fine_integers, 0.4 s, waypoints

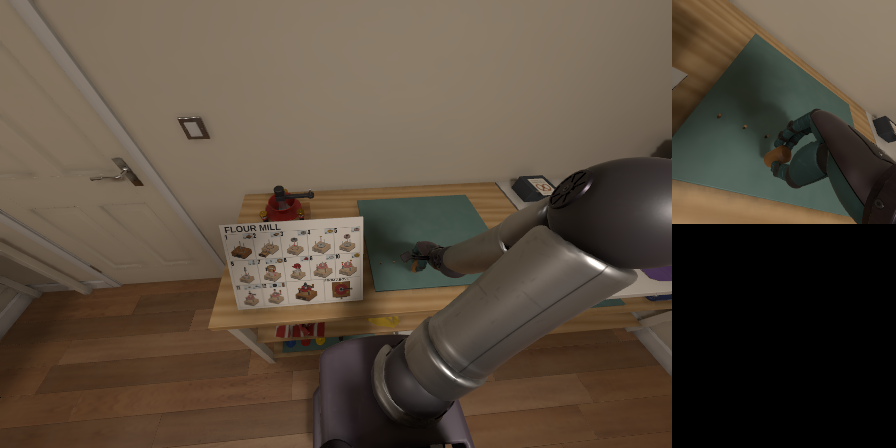R 392 -162 83, 0 0 -100, 98 -18 0, 18, tips 15 29 124, 24 62 126, 6 63 125, -10 42 56, -22 42 51. Base. Camera 18 147 759, 65 -5 -76, -8 -100 0
39220,-16233,8303,24081,20109,17,1847,1530,2903,12442,2416,6196,12602,598,6305,12525,-986,4170,5627,-2194,4156,5088,0,0,0

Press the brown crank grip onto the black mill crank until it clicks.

48181,-10796,13024,23360,20955,164,318,1616,4363,12050,2278,5430,12384,563,5643,12341,-986,4369,5531,-2140,4114,5160,0,-1,-1
